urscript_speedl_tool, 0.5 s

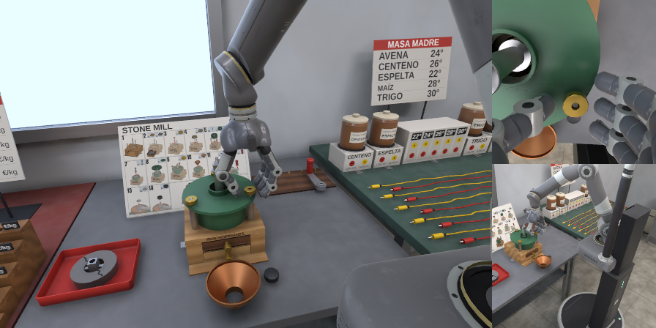R -4 344 577, 4 100 2, 96 -5 26, 42, tips 0 -33 176, 30 30 178, 0 32 178, -30 30 178. Base. Camera 533, -1 44 90, 100 3 0

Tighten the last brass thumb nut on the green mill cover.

speedl(in_tool([0.005, 0.004, 0.003, 0.04, 0.03, -0.80]), a=5)
rq_move(181)
set_thumb([0.000, 0.000, 0.000])
set_index([0.000, 0.000, 0.000])
set_middle([0.000, 0.000, 0.000])
set_ring([0.000, 0.000, 0.000])
set_base([0.000, 0.000, 0.000])
